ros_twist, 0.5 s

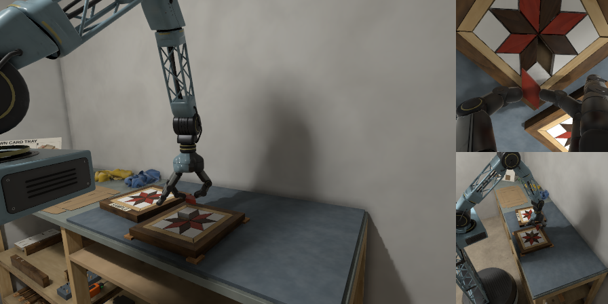R 632 -54 88, -1 3 -100, -53 84 4, 28, tips 0 -29 158, 30 110 169, 0 23 160, -30 100 174. Base. Camera -181 -535 420, 92 36 -17, 36 -93 -4

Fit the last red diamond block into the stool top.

twist: {linear: {x: -0.111, y: -0.012, z: -0.035}, angular: {x: 0.01, y: 0.00, z: 0.03}}
gripper: {position: 0.013}
thumb: {thumb_x: 0.000, thumb_y: 0.000, thumb_z: 0.000}
index: {index_x: 0.000, index_y: 0.000, index_z: 0.000}
middle: {middle_x: 0.000, middle_y: 0.000, middle_z: 0.000}
ring: {ring_x: 0.000, ring_y: 0.000, ring_z: 0.000}
cmd_vel: {linear: {x: 0.000, y: 0.000}, angular: {z: 0.000}}
